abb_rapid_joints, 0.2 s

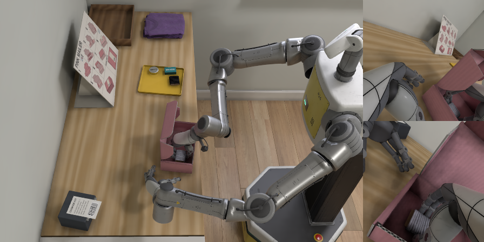R joints 72 24 -86 97 36 -85 104, 655 48 803, -1 0 -100, 99 -16 0, 43, tips 14 20 134, 25 78 135, 7 79 135, -10 80 131. L joints 54 40 -40 55 124 -68 2, 720 167 840, -50 -76 -41, -86 48 16, 103, tips 9 8 134, 25 -111 135, 6 -111 135, -12 -111 132. Torso joints 658. Base. Camera 727 1115 2292, -4 -65 -76, -100 3 3
T_ROB_R: MoveAbsJ [72.3,23.6,-85.6,97.4,36.2,-85.1,104.5], vmax, fine, tool0;
T_ROB_R: g_MoveTo 42.6;
T_ROB_R: Set_thumb [13.5,19.8,134.0];
T_ROB_R: Set_index [24.7,78.2,135.2];
T_ROB_R: Set_middle [6.6,79.0,135.1];
T_ROB_R: Set_ring [-10.4,79.7,131.4];
T_ROB_L: MoveAbsJ [53.7,40.1,-40.3,55.5,124.0,-67.9,2.2], vmax, fine, tool0;
T_ROB_L: g_MoveTo 102.8;
T_ROB_L: Set_thumb [9.0,8.4,133.5];
T_ROB_L: Set_index [25.1,-110.5,135.4];
T_ROB_L: Set_middle [6.1,-110.7,135.1];
T_ROB_L: Set_ring [-11.9,-111.1,131.6];
Set_torso [658.0];
Set_base [0.0,0.0,0.0];

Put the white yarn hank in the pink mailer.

T_ROB_R: MoveAbsJ [72.5,23.7,-86.4,97.3,36.2,-84.4,105.0], vmax, fine, tool0;
T_ROB_R: g_MoveTo 27.7;
T_ROB_R: Set_thumb [8.5,30.8,132.0];
T_ROB_R: Set_index [24.7,72.0,134.0];
T_ROB_R: Set_middle [5.9,75.9,134.8];
T_ROB_R: Set_ring [-10.3,78.7,131.3];
T_ROB_L: MoveAbsJ [53.6,40.0,-40.3,55.4,124.0,-67.9,2.1], vmax, fine, tool0;
T_ROB_L: g_MoveTo 102.4;
T_ROB_L: Set_thumb [8.9,8.4,134.0];
T_ROB_L: Set_index [25.3,-110.4,135.2];
T_ROB_L: Set_middle [6.0,-110.7,135.1];
T_ROB_L: Set_ring [-11.8,-111.3,131.5];
Set_torso [659.2];
